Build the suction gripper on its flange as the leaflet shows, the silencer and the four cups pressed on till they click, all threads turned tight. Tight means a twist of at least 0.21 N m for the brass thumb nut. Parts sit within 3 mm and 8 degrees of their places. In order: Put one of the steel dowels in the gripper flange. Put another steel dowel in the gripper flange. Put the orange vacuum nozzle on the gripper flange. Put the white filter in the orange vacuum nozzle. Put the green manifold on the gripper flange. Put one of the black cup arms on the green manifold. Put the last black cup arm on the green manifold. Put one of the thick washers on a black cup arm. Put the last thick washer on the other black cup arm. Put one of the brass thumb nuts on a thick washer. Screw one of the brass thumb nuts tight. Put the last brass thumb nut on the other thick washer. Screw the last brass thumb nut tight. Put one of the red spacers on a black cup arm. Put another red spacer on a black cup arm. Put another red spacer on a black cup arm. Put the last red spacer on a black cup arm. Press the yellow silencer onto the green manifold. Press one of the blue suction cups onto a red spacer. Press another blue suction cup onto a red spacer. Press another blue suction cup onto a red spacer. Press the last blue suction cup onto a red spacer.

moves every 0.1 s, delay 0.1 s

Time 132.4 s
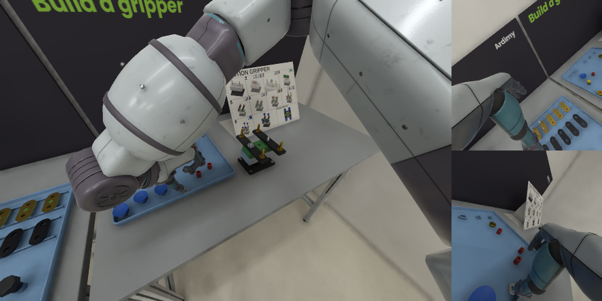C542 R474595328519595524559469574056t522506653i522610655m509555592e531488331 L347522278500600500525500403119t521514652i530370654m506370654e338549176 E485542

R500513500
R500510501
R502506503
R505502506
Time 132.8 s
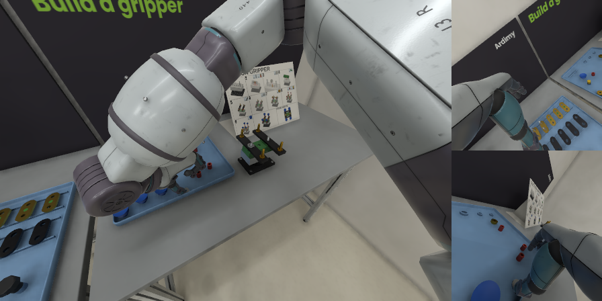C542 R474600329519595524559469574056t522506653i522610655m509555592e530491333 L347522278500600500525500403119t521514652i530370654m506370654e338549176 E485542

R507501508
R508501510t500501500
R508501510e508497500
R507501509e507497500
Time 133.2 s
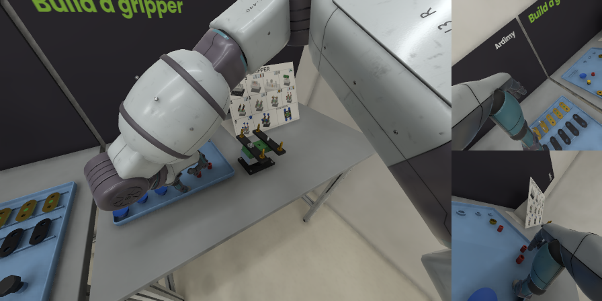C542 R477600332519595524559469575058t521505653i522610655m509555592e535491333 L347522278500600500525500403119t521514652i530370654m506370654e338549176 E485542

R506501507e506499501
R505501506t500503501e505499501
R503501504e502499500
hold
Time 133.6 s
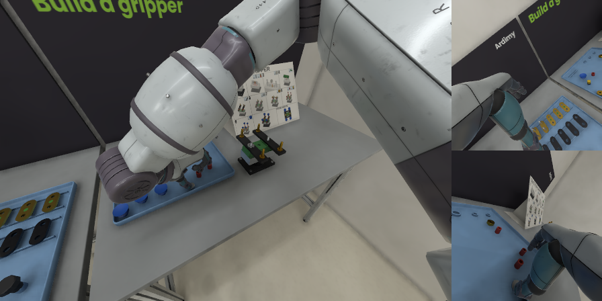C542 R479599335519595524559470575057t521505653i522610655m509555592e537490334 L347522278500600500525500403119t521514652i530370654m506370654e338549176 E485542

Rt500502500
hold
R500500500t500499500i500498500
R500493500t500498500i500495500
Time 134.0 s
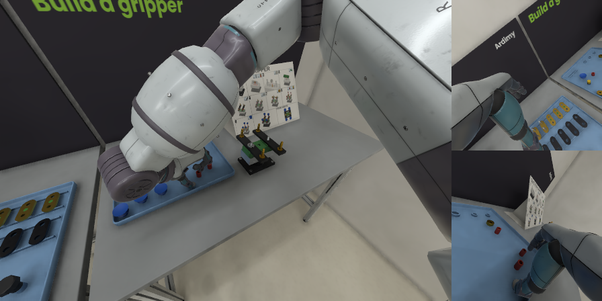C542 R479599335519595524559469574056t521507653i522610655m509555592e537490333 L347522278500600500525500403119t521514652i530370654m506370654e338549176 E485542

R500485500500499500500i500491496
R500482500500496500500i501490490
R500483499499492501500i502490485
R500487498499488501500i503491485
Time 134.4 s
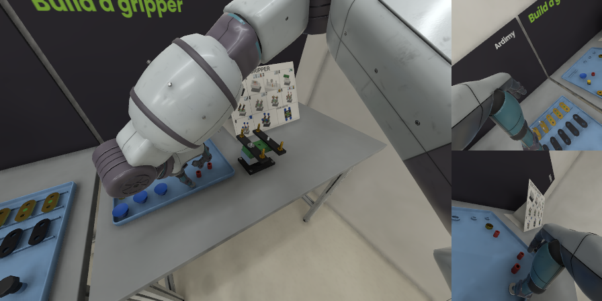C542 R479594335518595525556470577052t521505654i522598648m509555592e541485332 L347522278500600500525500403119t521514652i530370654m506370654e338549176 E485542

R500490499499486501500t500499500i502491490e517486495
R499494499498484501500t500499500i500496498e519489496
R499496498498482501500t500505500i499500501e522491497
R500499498498481501500t501500500i500498500
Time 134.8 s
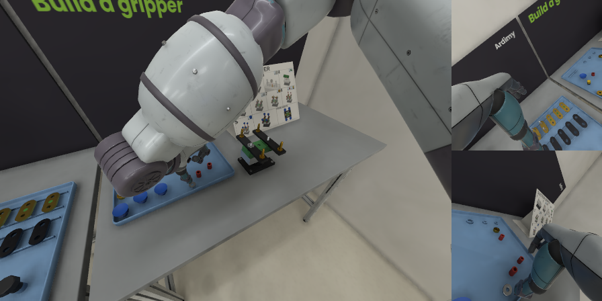C542 R478590334511596525538472588048t521504654i525589637m509555592e549480330 L347522278500600500525500403119t521514652i530370654m506370654e338549176 E485542

R500500498498481501500t500503500i500499498e531505504
R500499499498482501500t500505500e538517509
R500500499498482501500t500508498i500498499e542523511
R500501500498482501500t501510492i501497500e542523509
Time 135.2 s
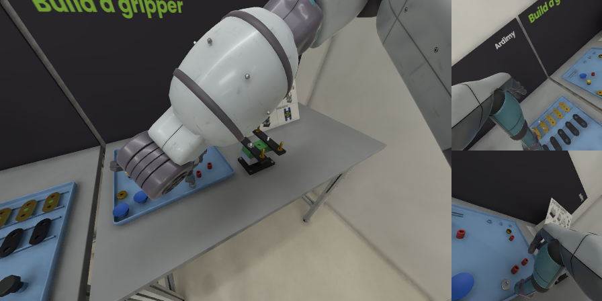C542 R478589334504597525513475596043t521509653i525589635m509555592e564485333 L347522278500600500525500403119t521514652i530370654m506370654e338549176 E485542

R499500499498481501500t502511484
R499500498498481501500t502511482i500498500e541517502
R499499499498481501500t501511487e545523502
R500500500497482501500t501508495
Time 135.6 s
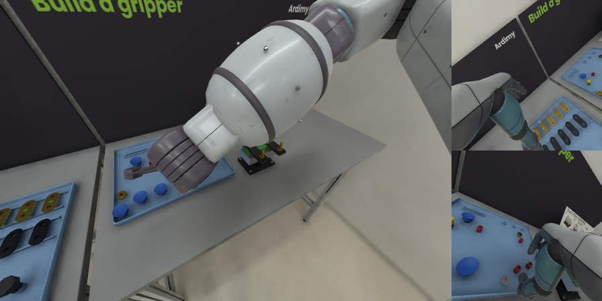C542 R477590333498598522486478597027t524523637i525585635m509555592e580493335 L347522278500600500525500403119t521514652i530370654m506370654e338549176 E485542

R500500500497482500500t500501503i501496499m500500499
R499500499498481500500t500496500i500499500m500500501
R498500499498481500500t500498498i500501500
R499500500497482500500t500501497
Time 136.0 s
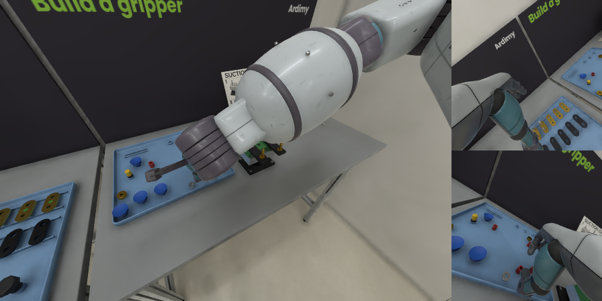C542 R476590332493598517459481590023t524525635i526583635m509555593e594496332 L347522278500600500525500403119t521514652i530370654m506370654e338549176 E485542

R499500500497482500500t500503499e531511492
R499500500498482500500t500505500e531518494
R499500500498481500500t500503499i500497499m500500499
R499500500497481499500t501506498i501493498m500499496
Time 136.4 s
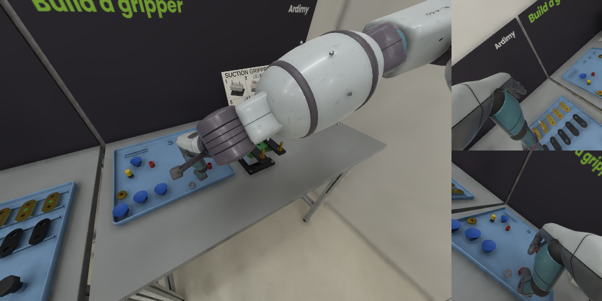C542 R476590332491599512437485576021t524529633i525585635m509555593e605501329 L347522278500600500525500403119t521514652i530370654m506370654e338549176 E485542

R498500499497482499500t500501500i500500501m499500500
R498500499498482499500i500503501m500500501e515505494
R498500500498482499500t500499501i499504501e514509496
R498500500498482499500
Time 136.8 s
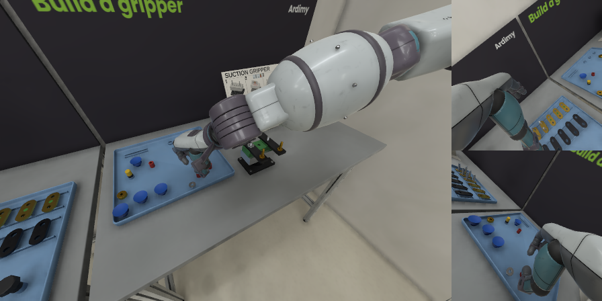C542 R475590331491599507418489556018t524531633i526584635m508554593e611503327 L347522278500600500525500403119t521514652i530370654m506370654e338549176 E485542

R498500501498481499500e506502497
R498500500498481498500e504504499
R498500500498482498500
R497499500499482499500e498504502
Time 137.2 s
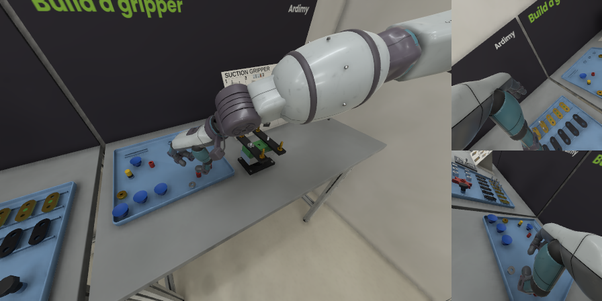C542 R474590330493600503405492531018t524531633i525585635m509554593e613502326 L347522278500600500525500403119t521514652i530370654m506370654e338549176 E485542

R497500499499482498500e499512505
R498501499499482498500
R498501500499482498500
R497501500500482498500
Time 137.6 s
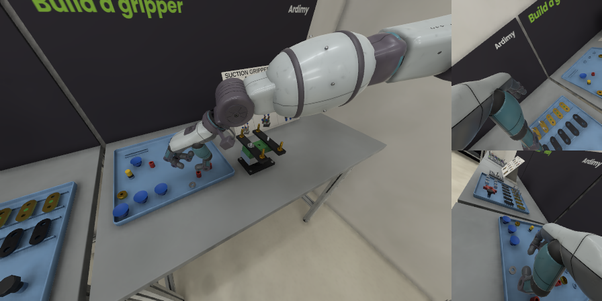C542 R473590330495600500400495501018t524531633i525585635m509554593e611507328 L347522278500600500525500403119t521514652i530370654m506370654e338549176 E485542

R497503498500482498500e492513508
R498506498500483498500
R498509499500484498500
R499514500500487498500
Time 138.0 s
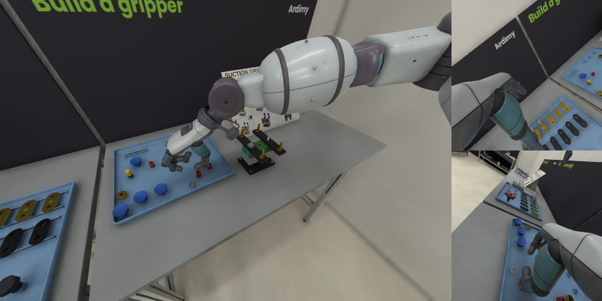C542 R472592329498600500402498479018t524531633i525585635m509554593e608514332 L347522278500600500525500403119t521514652i530370654m506370654e338549176 E485542

R499519500500489499500
R499521499500492499500e493511506
R499522499500496499500
R499517500
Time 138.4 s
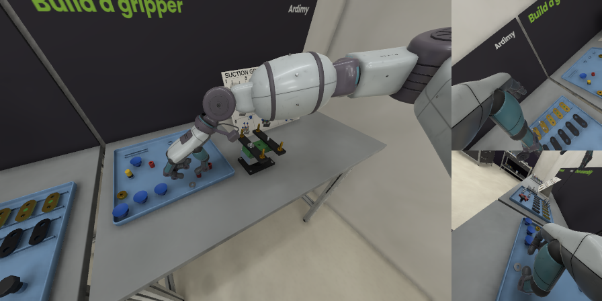C542 R472600329500600500407500464018t524531633i525585635m509554593e604520334 L347522278500600500525500403119t521514652i530370654m506370654e338549176 E485542

R500512500500499500500
hold
R500501500
R500500500
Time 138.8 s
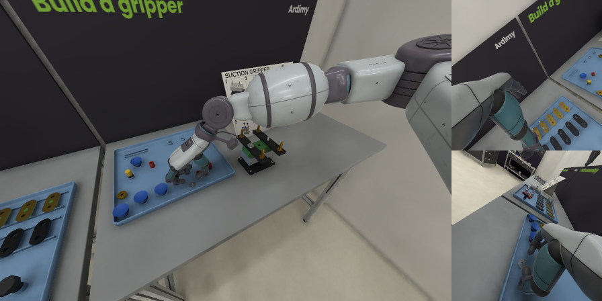C542 R472604329500600500407500463018t524531633i525585635m509554593e604522335 L347522278500600500525500403119t521514652i530370654m506370654e338549176 E485542

hold
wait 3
R501505499
R502510498
R501512498
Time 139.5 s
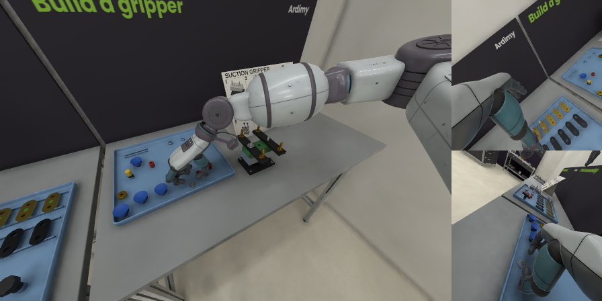C542 R472606329500600500407500463018t524531633i525585635m509554593e604523335 L347522278500600500525500403119t521514652i530370654m506370654e338549176 E485542

R501510499
R501508500
R500506500e498499501
hold
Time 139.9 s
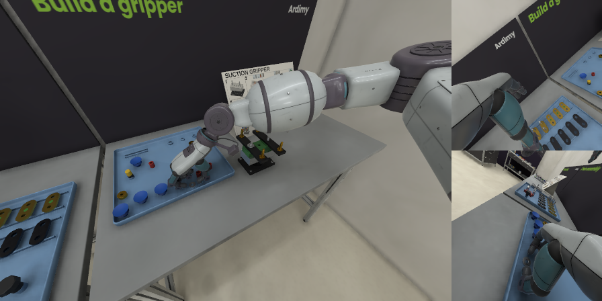C542 R473610328500600500407500463018t524531633i525585635m509554593e604524335 L347522278500600500525500403119t521514652i530370654m506370654e338549176 E485542

hold
Ri500501501
hold
Rt500502500i500499501
Rt500505500i500496501
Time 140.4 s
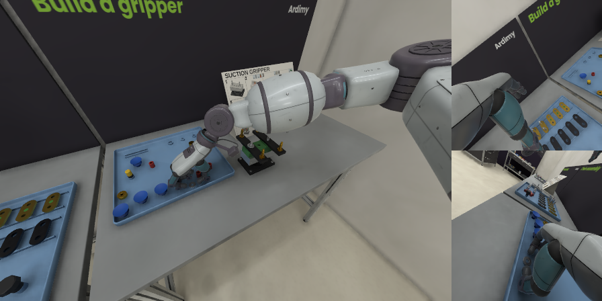C542 R472610328500600500407499463018t524532633i526584635m509554593e604524336 L347522278500600500525500403119t521514652i530370654m506370654e338549176 E485542

hold
Ri501495500
Rt500502500i501495500
Ri501495500
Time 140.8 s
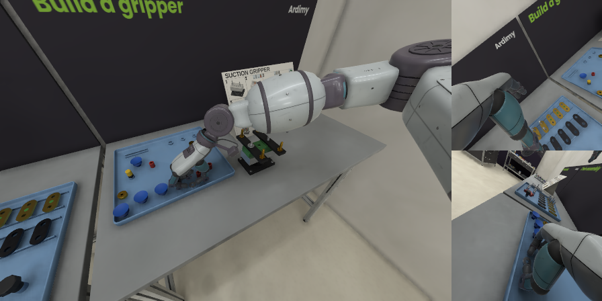C542 R472610328500600499407499463011t524536633i526580635m509554593e604524336 L347522278500600500525500403119t521514652i530370654m506370654e338549176 E485542

Rt500501500i501495500
Rt500502500i500495500
Rt500503500i500495500
Rt500499500i500501500
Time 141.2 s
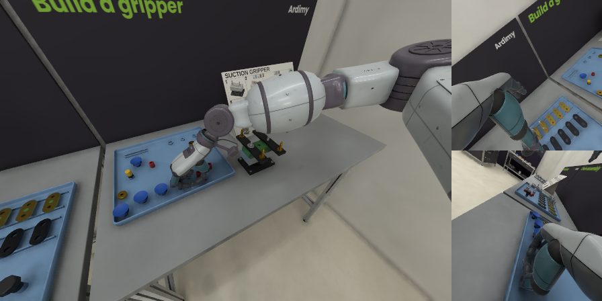C542 R472610328500600499407500463007t524538634i526576635m509554593e604524336 L347522278500600500525500403119t521514652i530370654m506370654e338549176 E485542

Rt500500499i500499499m500500499
Rt500502498i500497498m500499496
R500500500i500497499
R501493501t500503499i500497499m500500496
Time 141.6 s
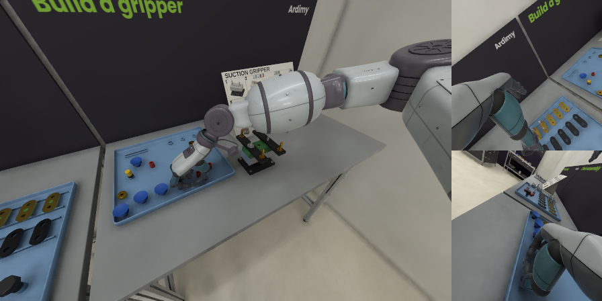C542 R473610328500600500407500463007t524538633i527576635m509554589e604524336 L347522278500600500525500403119t521514652i530370654m506370654e338549176 E485542

R503484501500501500500m500500496
R510475504500503500500i500496499m500500496
R518471508500504500500m500500496e523485487
R528469513500506500500m500500496
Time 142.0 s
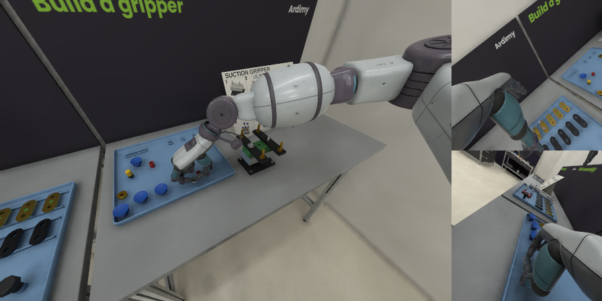C542 R477600330499600500406499467007t524538633i527575635m509554585e610519332 L347522278500600500525500403119t521514652i530370654m506370654e338549176 E485542

R536470517500508499500
R541472520500509500500m500501497e540493474
R543476521500509500500e540494472
R543478521500509499500
